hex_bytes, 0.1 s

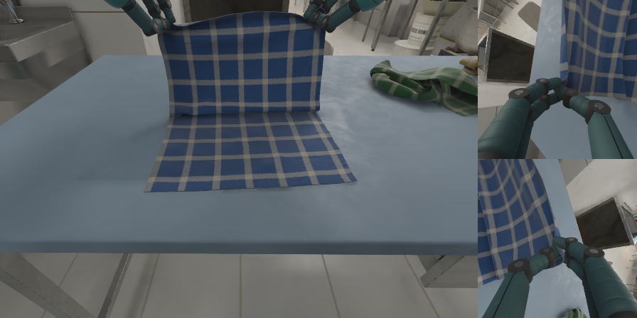R 140 78 496, -47 56 68, 21 -68 70, 0, tips 0 -1 144, 12 1 146, -12 3 147. L -134 80 476, 32 65 69, 12 70 -71, 0, tips 0 5 144, 12 -2 146, -12 0 145. Base. Head 0 40. Camera 1054, 0 65 76, 100 0 0

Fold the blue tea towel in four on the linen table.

8307BE778800800800FFF80080080080080080080080080083083E788800800800FFF800800800800800800800800800800800800800800
